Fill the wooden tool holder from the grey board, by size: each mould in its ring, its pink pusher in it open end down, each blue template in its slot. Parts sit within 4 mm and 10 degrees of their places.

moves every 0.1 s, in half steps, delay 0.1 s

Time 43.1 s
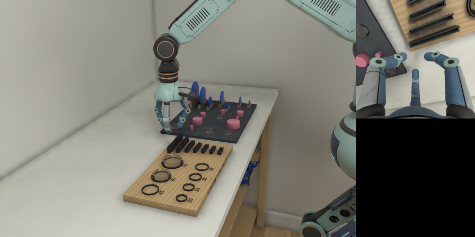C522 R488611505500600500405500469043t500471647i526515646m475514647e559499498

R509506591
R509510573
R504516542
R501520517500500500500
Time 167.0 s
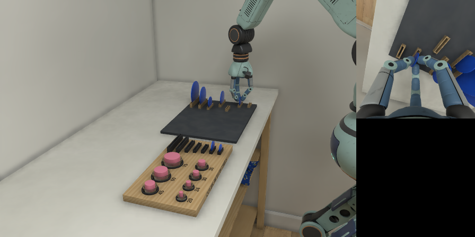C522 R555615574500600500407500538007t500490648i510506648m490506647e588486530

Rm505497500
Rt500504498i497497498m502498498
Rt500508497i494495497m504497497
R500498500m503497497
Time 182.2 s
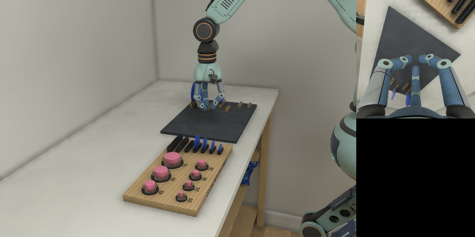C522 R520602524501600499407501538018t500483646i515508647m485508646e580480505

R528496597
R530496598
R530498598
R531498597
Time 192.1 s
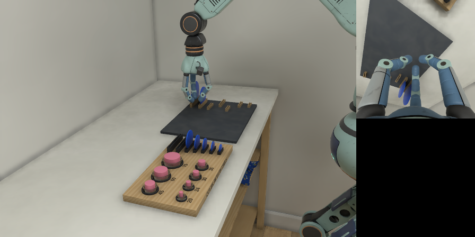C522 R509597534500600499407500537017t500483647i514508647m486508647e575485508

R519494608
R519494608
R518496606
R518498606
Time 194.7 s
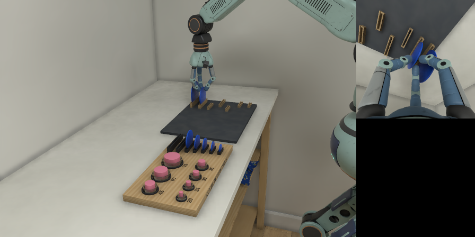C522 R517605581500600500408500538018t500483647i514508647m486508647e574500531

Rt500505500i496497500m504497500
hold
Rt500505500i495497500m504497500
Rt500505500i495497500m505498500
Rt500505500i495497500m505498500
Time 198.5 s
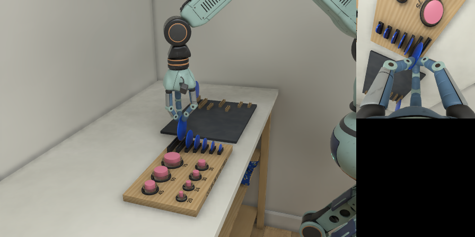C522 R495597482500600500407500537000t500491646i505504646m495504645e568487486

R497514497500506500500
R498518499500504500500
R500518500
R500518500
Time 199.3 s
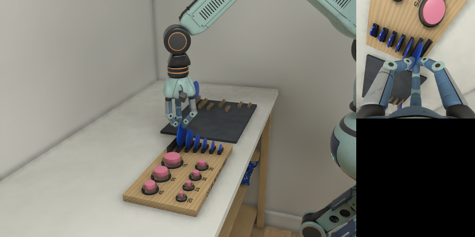C522 R495603481500600500408500540000t500491646i505504646m495504645e565490486

Rt500499500i501500500m499500500
Rt500497500i502501500m497501500
Rt500497500i503502500m497502500
hold
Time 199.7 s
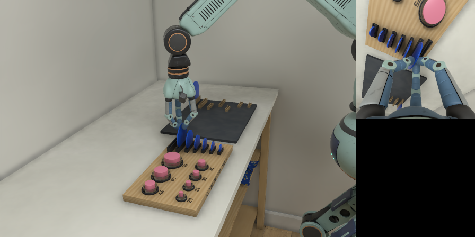C522 R495603481500600500408500540004t500488647i507505646m493506646e565490486

hold
Ri503501500m498500500
Rt500498500i504502500m496501501
Rt500497500i504502500m496501501
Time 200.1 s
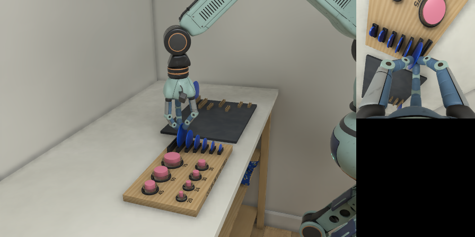C522 R495603481500600500408500540009t500487646i510507646m491507646e565490486

R500498500m496501501
hold
R500496500
R500484500
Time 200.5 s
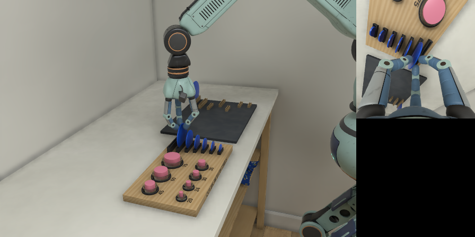C522 R495603481500600500408500540016t500484646i513508646m486508647e566490486

R500470506t500499500i501500500m499501500
R504466529
R509474560
R511482583
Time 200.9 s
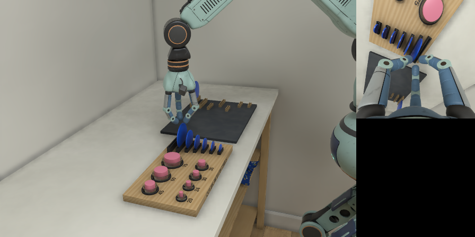C522 R496597486500600500408500540017t500483646i514508646m486508647e569486489

R512488594
R516492599
R516494602
R514496601
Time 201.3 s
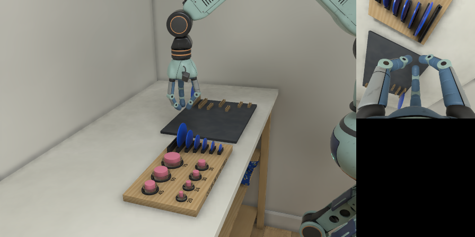C522 R499594507500600500408500540018t500483646i514508646m485508647e571485498

R514496598500498500500
R514496601
R516496599
R514496601
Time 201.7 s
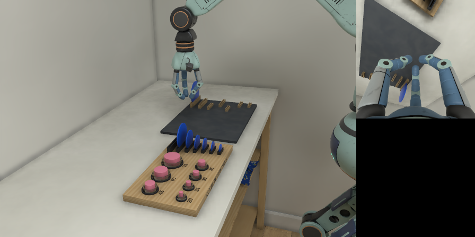C522 R502593529500600499408500539018t500483646i514508646m485508647e573487507

R516496599
R514496598
R513494600
R514496598503498500500
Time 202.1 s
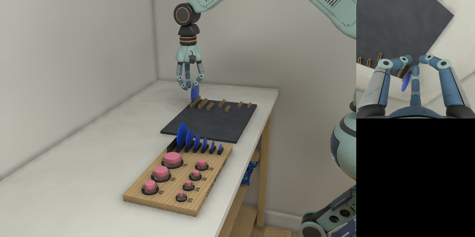C522 R505592551500600499408500539018t500483646i514508646m485508647e573491517

R516496599
R516498602
R513500600500500500500
R512504586
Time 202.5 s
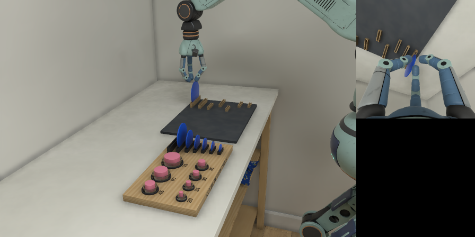C522 R508591574500600500408500538018t500483646i514508646m485508647e573498528

R510508572
R506514542
R503518515
R500514503
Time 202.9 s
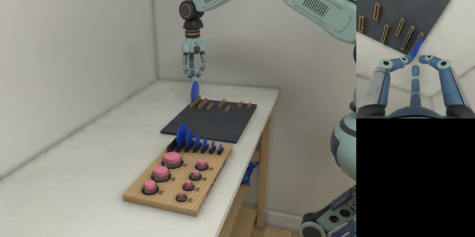C522 R509594586500600499408500538018t500483646i514508646m485508647e572505533

hold
hold
hold
R500510500
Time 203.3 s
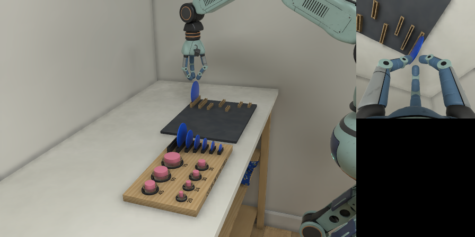C522 R509595587500600500408500538018t500483646i514508646m485508647e572505534

R500520500
R500526500
R500524500
R500516500
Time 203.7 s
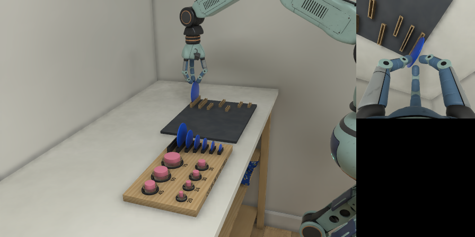C522 R509600587500600500408500538018t500483646i514508646m485508647e571507534

R500508500
R500504500
hold
Rt500505500i497498500m505497500
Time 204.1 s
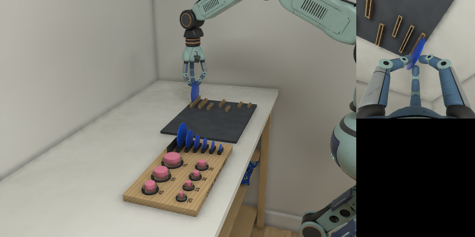C522 R509601587500600500408500538018t500483646i514508646m485508647e571507534

hold
Rt500505500i496498500
Rt500505500i496498500m505497500
Rt500505500i496498500m505497500
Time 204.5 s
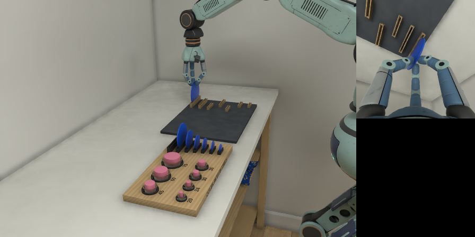C522 R509601587500600500408500538008t500488647i511506646m490506647e571507534

Rt500500499i496498500m501499500
Rt500499499i496497500
Ri495497500
Ri497498500m502498499
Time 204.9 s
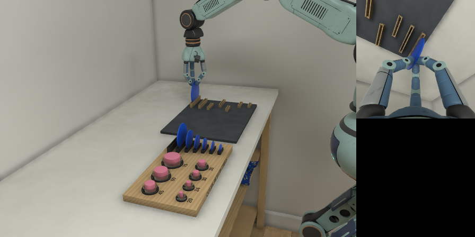C522 R509601587500600500408500538005t500488647i507505647m491505647e571507534

Rt500509496i491494493m512493493
Rt500518491i482488485m522487485
Rt500523486i475485477m527484477
R500496500t500521487i476485479m526485478
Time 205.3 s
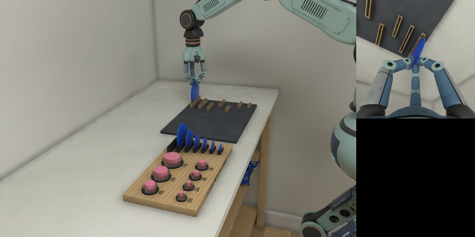C522 R509601587500600500408500538000t500490646i505503646m494503646e571507534

R500480500i476485479
R500464494
R494462464
R487468429
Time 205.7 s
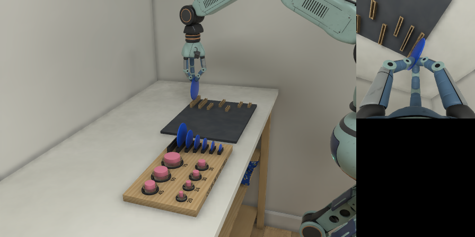C522 R509595583500600500408500538000t500490646i505503645m494503646e572503532

R479478407
R477486397
R478490393
R479492391
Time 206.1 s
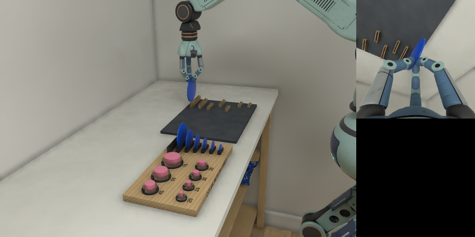C522 R504591561500600500408500538000t500490646i505503645m494503646e572494520

R478494390500498500500
R478494393
R478492390
R478492393
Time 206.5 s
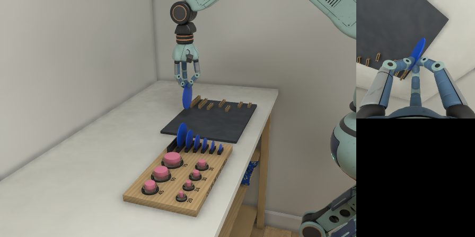C522 R500590537500600501407500537000t500490646i505503645m494503646e572488509

R478494393
R478494393
R478494393
R480494394
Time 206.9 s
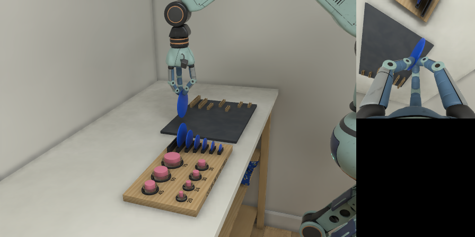C522 R495589513500600501407500537000t500490646i505503645m494503646e571486498

R480494394
R478496395
R481502408
R485506425
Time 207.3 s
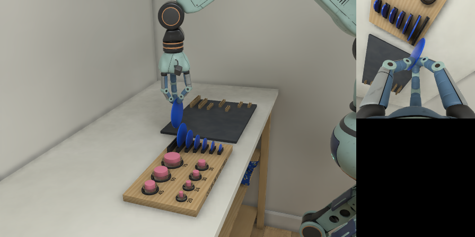C522 R491588490500600501407500537000t500490646i505503645m494503646e569487489

R492514454
R497520482
R498514496
R500506500
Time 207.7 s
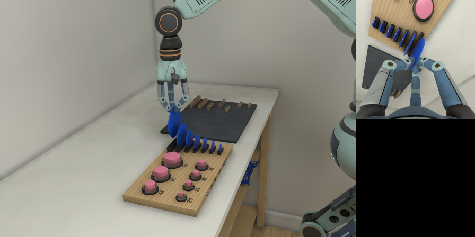C522 R490591484500600500407500537000t500490646i505503645m494503646e567488487

hold
hold
hold
R499508502
R496516502
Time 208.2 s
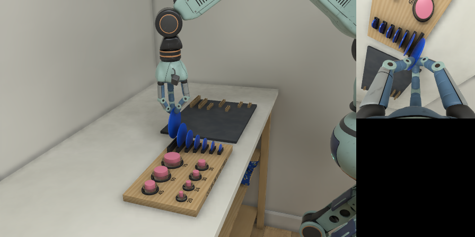C522 R490592484500600500407500537000t500490646i505503645m494503646e566489487

R499520502
R500522500
R500520500
R500516500
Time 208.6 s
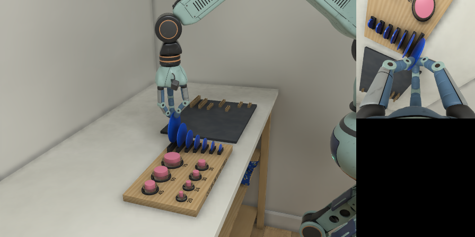C522 R490596484500600500407500537000t500490646i505503645m494503646e565491487

R500512500
R500508500t500516491i481489485m520488485
R500504500t500505497i493496496m507496496
Rt500499500i501500500m499500500
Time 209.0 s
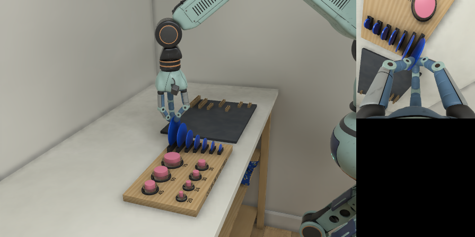C522 R489598484500600500407500537000t500490646i505504646m494504646e564491487

Rt500497500i503501500m497501500
Rt500497500i503501500m497501500
hold
Ri501501500m499501500
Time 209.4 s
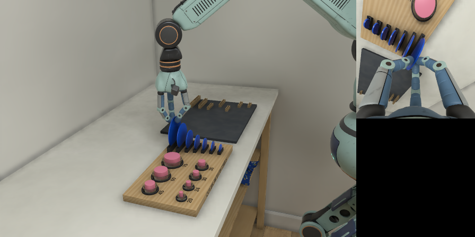C522 R490599484500600500407500537006t500486646i508505646m491505646e564491487

Rt500501500i503502500m498502500
Rt500499500i505503500m496503500
Rt500498500
R500498500
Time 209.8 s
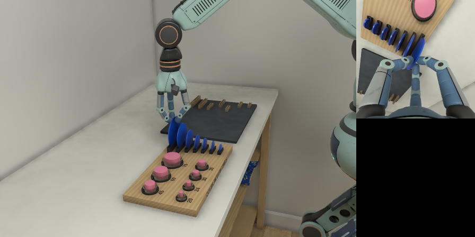C522 R490598484500600500407500537011t500486646i511507646m489507646e564491487

Ri502501501m498501501
R500496500
R500486500
R500472500t500493501i506503500m494503500
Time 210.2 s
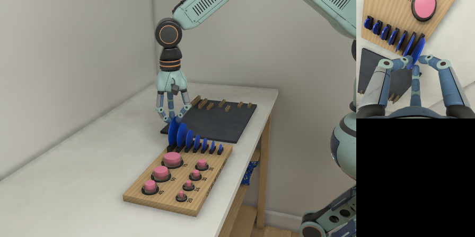C522 R489598484500600500407500537016t500484646i514508647m486508647e565491487

R502454501i506503500
R503436503t500495500
R517420511t500487500i513507500m487507500
R535414524t500484500i514508500m486508500
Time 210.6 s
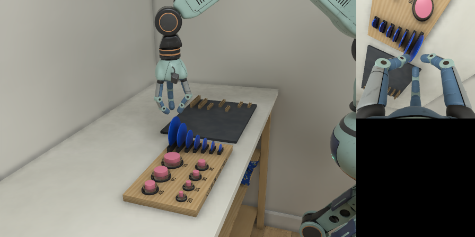C522 R490586485500600500407500537029t500477647i519511647m481511647e570485487

R554428538m488507500
R569442548
R574464549
R571476547
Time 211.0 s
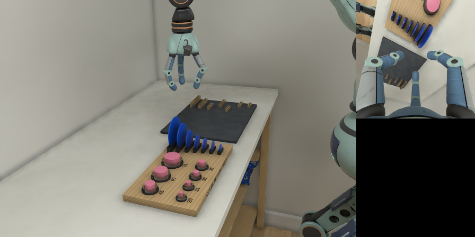C522 R503571493499600500407499537059t500462647i532519647m468519647e585474491

R551488535
R530496523
R515500510
hold
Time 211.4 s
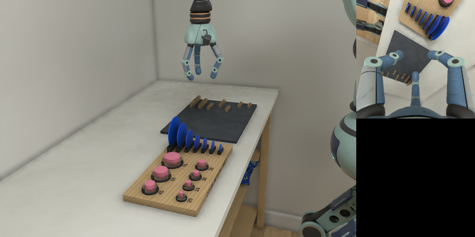C522 R513569500500600500407500537060t500462647i533519647m467519647e591470492

hold
hold
hold
hold
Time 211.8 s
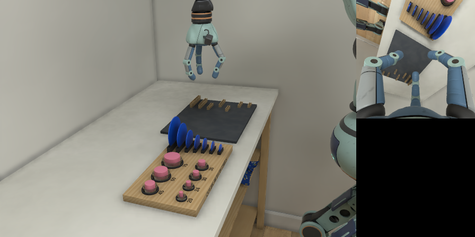C522 R513569500500600500407500537060t500462647i533519647m467519647e591470492

hold
hold
hold
hold
